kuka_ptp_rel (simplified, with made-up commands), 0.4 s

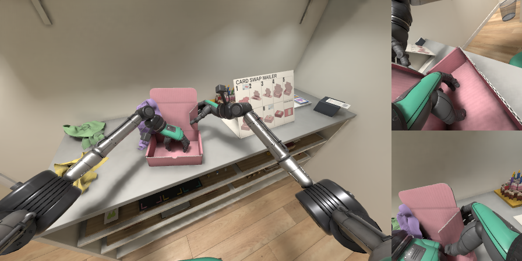R joints 46 26 -30 89 59 -49 46, 640 -51 151, 7 81 -58, 100 -7 4, 59, tips 14 2 125, 21 76 125, 4 77 125, -13 77 122, -27 77 109. L joints 62 19 -50 65 80 -77 -62, 562 32 17, 2 0 -100, 4 100 0, 53, tips 13 -13 124, 24 -82 125, 7 -80 125, -9 -40 66, -21 -39 60. Torso joints 231. Base. Head -6 33. Camera 146 -9 491, 75 -8 -66, -10 -99 1

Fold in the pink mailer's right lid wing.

R: PTP_REL {A1 -0.33, A2 -0.06, A3 -0.14, A4 0.78, A5 -0.74, A6 -0.03, A7 0.82}
R: GRIP(52.7)
R: SET_index({index_x 0.0, index_y -6.3, index_z 0.0})
R: SET_middle({middle_x 0.0, middle_y -6.4, middle_z 0.0})
R: SET_ring({ring_x 0.0, ring_y -6.3, ring_z 0.0})
R: SET_little({little_x -0.1, little_y -6.4, little_z 0.0})
L: GRIP(38.6)
L: SET_thumb({thumb_x 2.0, thumb_y 0.4, thumb_z -0.3})
L: SET_index({index_x -0.2, index_y 1.1, index_z -0.2})
L: SET_middle({middle_x 0.6, middle_y -0.6, middle_z -1.2})
